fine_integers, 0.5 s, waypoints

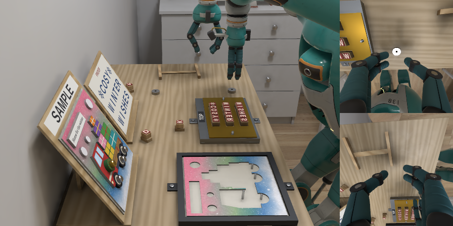R 401 -241 954, 1 0 -100, -98 20 -1, 33, tips 0 -27 146, 12 23 146, -12 23 147. L 349 -106 921, -1 0 -100, -28 -96 1, 33, tips 0 26 145, 12 -24 147, -12 -24 147. Base. Camera 759 965 1408, -17 -86 -49, -98 20 -1
40099,-24077,95391,-19870,24236,-50,3259,0,-2698,14557,1151,2255,14631,-1152,2286,14677,34939,-10562,92137,31053,-4407,-73,3280,0,2591,14539,1152,-2409,14697,-1151,-2388,14706,0,0,0

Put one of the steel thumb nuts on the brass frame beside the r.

40139,-23881,95391,-19825,24210,-197,2762,0,-2307,14511,1152,2267,14596,-1152,2267,14625,34900,-10758,90337,30974,-4486,-35,3260,0,2589,14615,1152,-2420,14692,-1151,-2400,14700,-34,6,-4
